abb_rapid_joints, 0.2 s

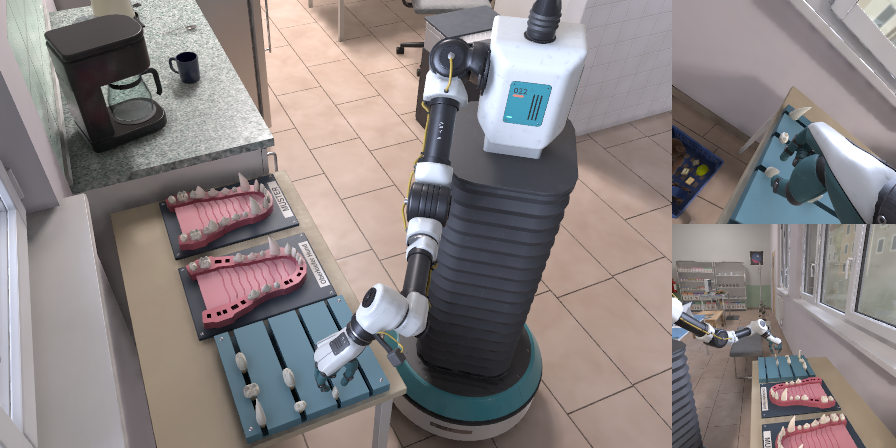R joints 44 -1 44 -34 -67 62, 646 -302 43, 1 -1 -100, 59 -81 2, 13, tips 15 27 124, 15 66 125, 6 44 74, -10 40 66, -21 39 60. Torso joints 400. Base. Camera 1284 -139 1145, -70 -18 -69, -24 97 0
MoveAbsJ [44.4,-1.0,44.0,-33.6,-66.8,62.2], vmax, fine, tool0;
g_MoveTo 12.7;
Set_thumb [14.7,27.2,124.0];
Set_index [14.8,66.3,125.1];
Set_middle [6.3,43.6,74.5];
Set_ring [-9.7,40.2,66.0];
Set_little [-21.4,39.3,59.9];
Set_torso [400.3];
Set_base [0.0,0.0,0.0];

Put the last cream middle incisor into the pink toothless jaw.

MoveAbsJ [44.7,-0.9,39.6,-34.5,-63.5,64.6], vmax, fine, tool0;
g_MoveTo 8.5;
Set_thumb [14.7,30.2,124.0];
Set_index [14.8,63.3,125.1];
Set_middle [6.3,43.6,73.5];
Set_ring [-10.7,40.2,66.0];
Set_little [-21.4,39.3,58.9];
